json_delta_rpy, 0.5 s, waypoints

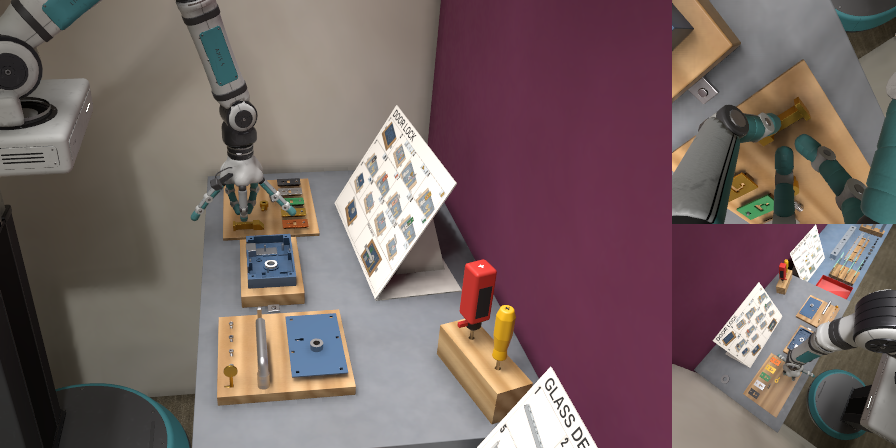R 485 123 874, 0 0 -100, 2 100 0, 21, tips 0 -19 147, 112 -36 129, 11 15 147, -11 15 147, -113 -37 129. Base. Camera 452 -1350 1713, 15 85 -51, 99 -16 2

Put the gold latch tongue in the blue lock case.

{"arm": {"position": {"x": -0.6, "y": 0.9, "z": -26.0}, "rotation": {"roll": 0.0, "pitch": 0.0, "yaw": -0.1}, "grip": 0.14, "thumb": {"thumb_x": 0.0, "thumb_y": -0.4, "thumb_z": 0.7}, "index": {"index_x": 0.1, "index_y": -0.1, "index_z": -0.1}, "middle": {"middle_x": 0.2, "middle_y": 0.3, "middle_z": 0.2}, "ring": {"ring_x": -0.1, "ring_y": 0.4, "ring_z": 0.2}, "little": {"little_x": 0.1, "little_y": -0.1, "little_z": 0.2}}, "base": {"forward": -0.1, "left": 0.1, "turn_left": 0.0}}
